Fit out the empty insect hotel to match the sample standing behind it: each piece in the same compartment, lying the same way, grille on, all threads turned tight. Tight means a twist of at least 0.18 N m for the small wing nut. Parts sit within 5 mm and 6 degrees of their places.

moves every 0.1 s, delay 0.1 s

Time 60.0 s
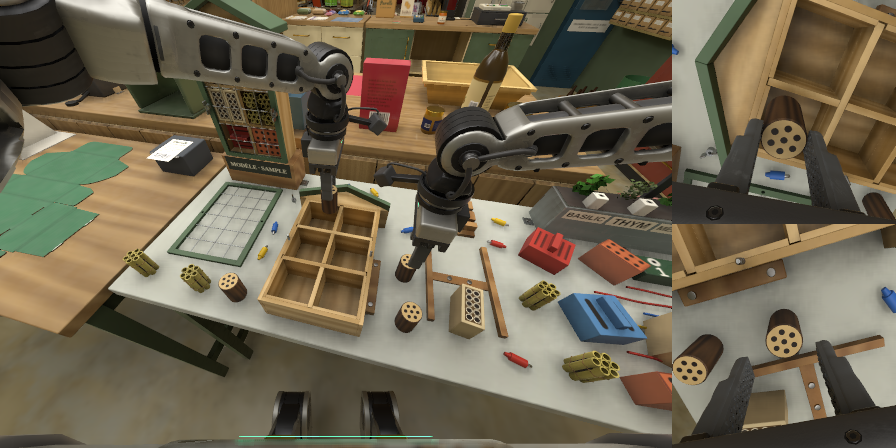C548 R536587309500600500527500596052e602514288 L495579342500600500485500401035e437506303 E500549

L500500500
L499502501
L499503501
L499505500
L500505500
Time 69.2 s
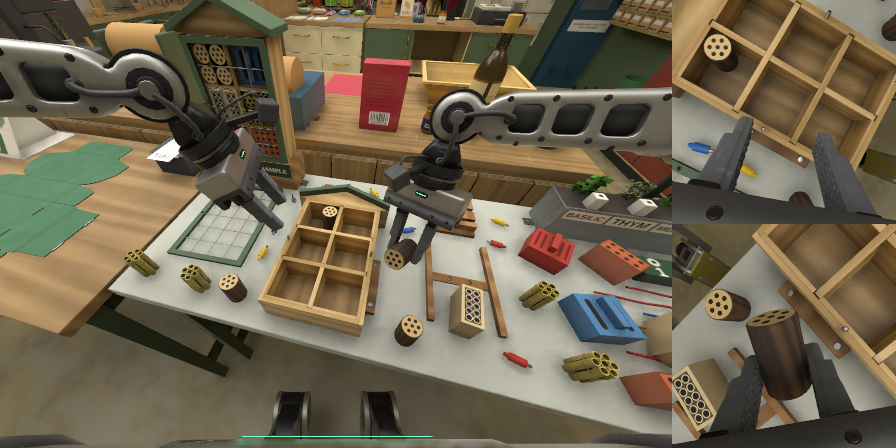C548 R527582305478591465430510570035e601521290 L476569317545589504508500400050e390507280 E500549

R469492519495527517500 L530488499502494484500
R469492521497526517500 L528488499502494486500
R471492521498524516500e505507496 L525490499502495488500
R477493516499517512500 L518493499502497492500
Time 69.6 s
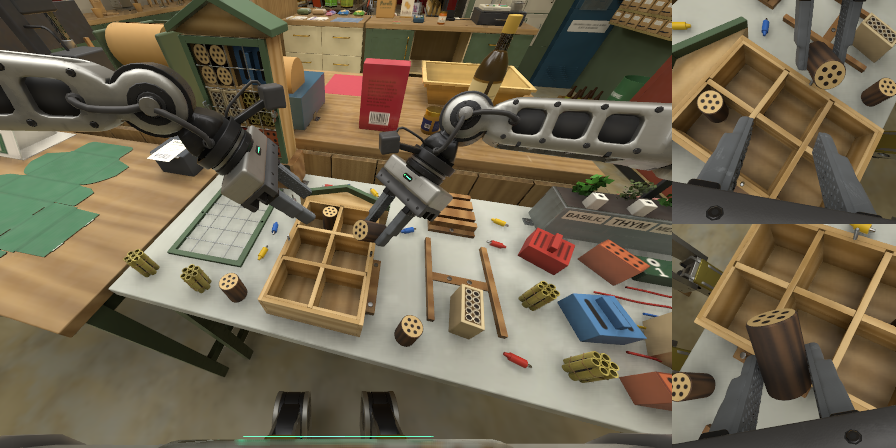C548 R513578314444579474461503592035e604527289 L489564316563577511518500402050e390508280 E500549

R485495511500511507500 L511496499501498495500
R492498505
R498499501501501501500 L501500500
hold
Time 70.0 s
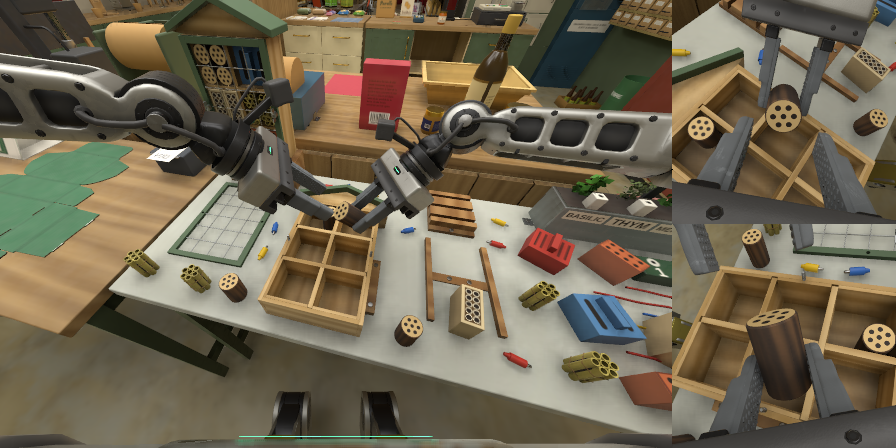C548 R506576319431571485479501598035e604528288 L495562316569571515521500402050e391508281 E500549

hold
hold
L504504501
L508508502
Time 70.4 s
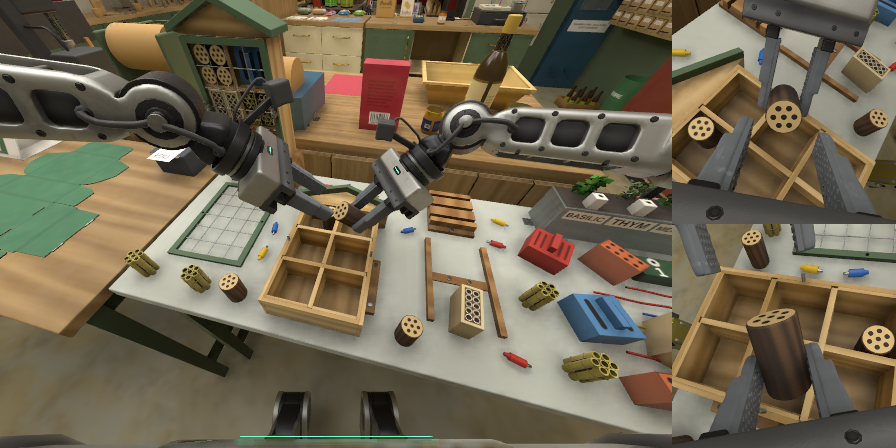C548 R506576319431571485479500598035e604528288 L495562316569571515521500402050e391508282 E500549

L513512503
L515514504
L513513503
L509509502
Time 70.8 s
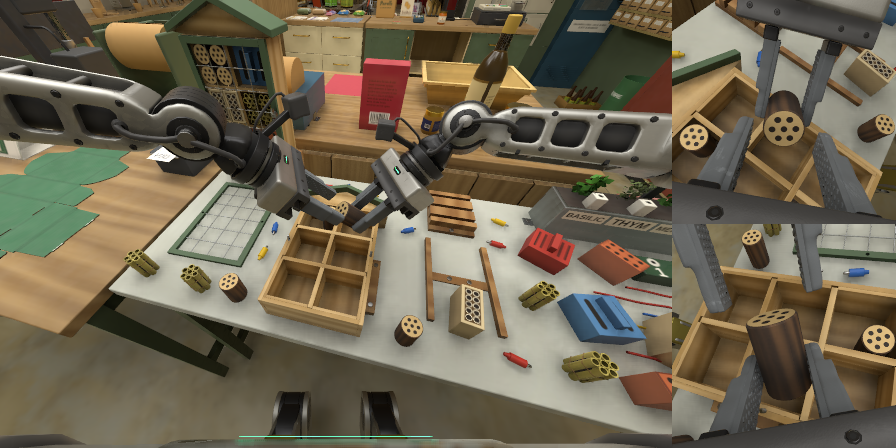C548 R506576319431571485478500598035e604528288 L500567317569571515521500402050e396508286 E500549

L504504501
hold
hold
L500500500500500500479
